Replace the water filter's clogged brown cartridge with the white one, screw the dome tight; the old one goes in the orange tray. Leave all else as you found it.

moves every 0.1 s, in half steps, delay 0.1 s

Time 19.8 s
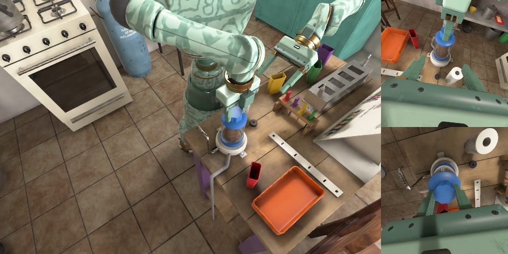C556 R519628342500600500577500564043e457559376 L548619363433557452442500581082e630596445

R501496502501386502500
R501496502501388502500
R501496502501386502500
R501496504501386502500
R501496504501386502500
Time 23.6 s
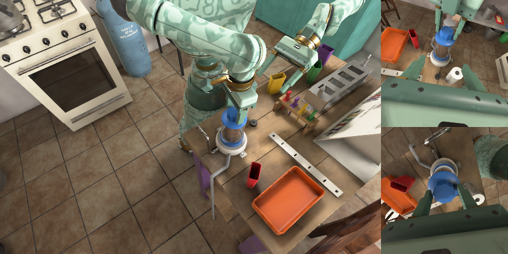C556 R519627342500600500477500597056e459554376 L548619363433557452442500581082e630596445

R500500500500614500500
R500498500500614500500
R500500500498614501500
R498500501498614501500
R501500502500614500500
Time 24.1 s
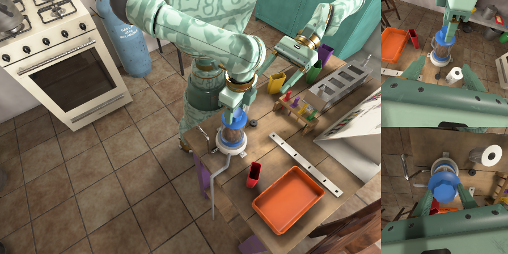C556 R519627342500600500572500569056e458556376 L548619363433557452442500581082e630596445

R500500500500614500500
R500500500500612500500
R500498500498614501500
R500500500498614501500
R498500501500614500500e494518500
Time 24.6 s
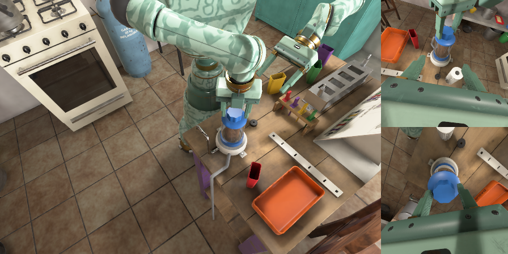C556 R519627341500600500596500472056e457558376 L548619363433557452442500581082e630596445

R498500501499614498500
R500500500500604500460
R501500502500554500460
R501498502500496500460
R500498500500440500490
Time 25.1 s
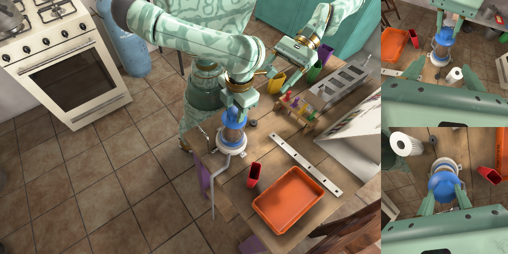C556 R519628342500600500551500414043e457562376 L548619363433557452442500581082e630596445

R500498500500404500490
R500498500500388500490
R500498500500386500500
R500498500500386500500
R500498500500386500500
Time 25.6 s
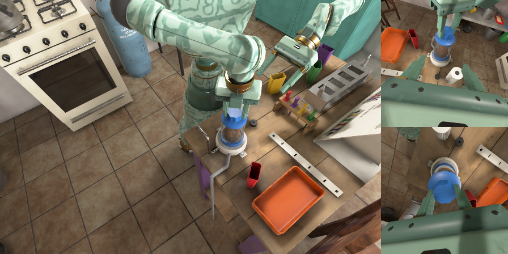C556 R519627341500600500599500485043e457559376 L548619363433557452442500581082e630596445

R500496500500386500500
R500496500500386500500
R498496501500386500500
R498496501500386500500
R498496501500388500500
